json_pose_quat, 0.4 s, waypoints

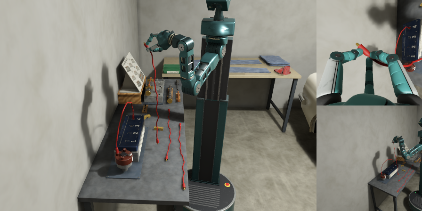R 352 -354 702, -29 -83 -47, 41 34 -85, 15, tips 0 -26 152, 9 5 150, -9 5 150. Base. Camera 1753 45 1069, -87 -22 -44, -24 97 -1
{"arm": {"position": [0.352, -0.354, 0.702], "rotation": [0.013, -0.258, -0.819, 0.513], "gripper": 0.015, "thumb": [0.000, -0.026, 0.152], "index": [0.009, 0.005, 0.150], "middle": [-0.009, 0.005, 0.150]}, "base": [0.000, 0.000, 0.000]}

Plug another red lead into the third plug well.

{"arm": {"position": [0.352, -0.353, 0.702], "gripper": 0.017, "thumb": [0.000, -0.033, 0.153], "index": [-0.008, -0.005, 0.138], "middle": [0.008, -0.005, 0.138]}, "base": [0.115, 0.008, 0.135]}
